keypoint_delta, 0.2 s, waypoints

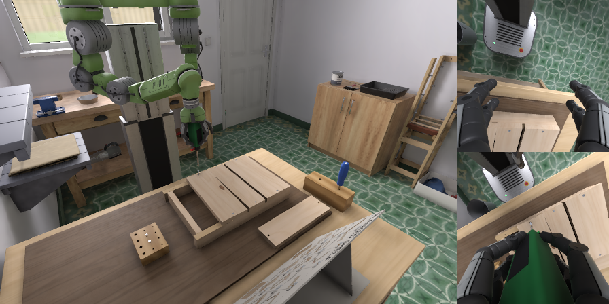R -136 450 837, 3 100 0, 99 -3 16, 18, tips 20 -16 144, 18 18 146, -18 16 145, -18 -17 145. L -150 543 1051, 11 99 11, 67 -16 73, 119, tips 19 68 147, 18 -67 147, -18 -67 146, -18 68 146. Base. Camera 700, -1 52 86, 100 1 0

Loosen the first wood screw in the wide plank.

R500493500515499503486499498t498535476i500447458m500449458r500551458 L499500500498501497504500504i500500500m500500500r500500500 B500500500
